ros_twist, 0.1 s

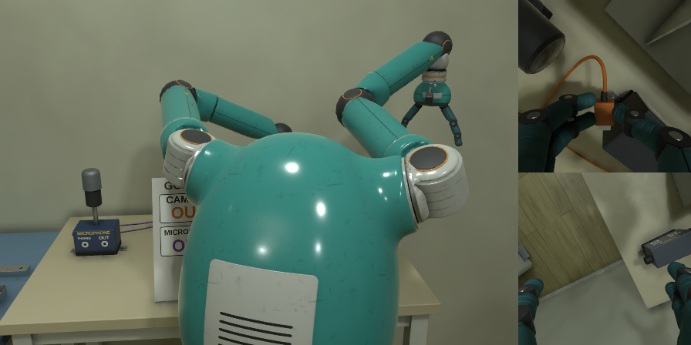R 529 -202 342, 0 0 -100, 0 100 0, 126, tips 0 -75 146, 12 74 147, -12 74 147. L 478 185 95, 0 0 -100, -90 43 0, 15, tips 0 16 145, 12 -16 146, -12 -16 146. Base. Camera -878 -247 687, 89 33 -31, 34 -94 -1

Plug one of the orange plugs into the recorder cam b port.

right_twist: {linear: {x: 0.000, y: 0.000, z: 0.000}, angular: {x: 0.00, y: 0.00, z: 0.00}}
right_gripper: {position: 0.126}
right_thumb: {thumb_x: 0.000, thumb_y: 0.000, thumb_z: 0.000}
right_index: {index_x: 0.000, index_y: 0.000, index_z: 0.000}
right_middle: {middle_x: 0.000, middle_y: 0.000, middle_z: 0.000}
left_twist: {linear: {x: -0.152, y: -0.077, z: -0.096}, angular: {x: -0.03, y: -0.01, z: -0.79}}
left_gripper: {position: 0.000}
left_thumb: {thumb_x: 0.000, thumb_y: 0.000, thumb_z: 0.000}
left_index: {index_x: 0.000, index_y: 0.000, index_z: 0.000}
left_middle: {middle_x: 0.000, middle_y: 0.000, middle_z: 0.000}
cmd_vel: {linear: {x: 0.000, y: 0.000}, angular: {z: 0.00}}
